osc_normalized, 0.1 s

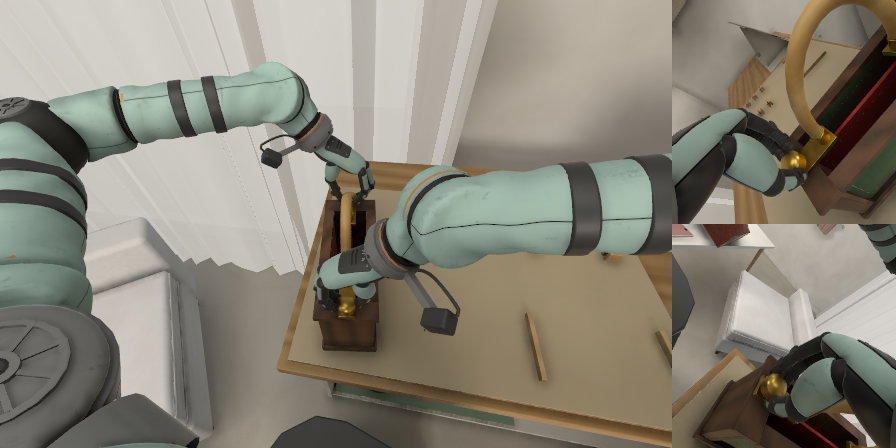R 303 134 166, 0 0 -100, -29 96 0, 16, tips 9 24 104, 21 54 106, 5 52 105. L 490 217 167, 0 0 -100, -29 96 0, 18, tips 15 -24 104, 20 -55 105, 5 -54 105. Base. Head 27 42. Camera 144 40 546, 56 34 -76, 45 -89 -7

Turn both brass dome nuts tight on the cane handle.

[0.000, 0.000, 0.000, 0.000, 0.000, 0.000, 0.55, -0.042, -0.090, 0.024, 0.013, 0.067, 0.018, 0.001, 0.036, 0.013, 0.000, 0.000, 0.000, 0.000, 0.000, 0.000, 0.51, 0.021, 0.076, 0.019, 0.007, -0.034, 0.007, 0.000, -0.046, 0.013, 0.000, 0.000, 0.000, 0.000, 0.000]
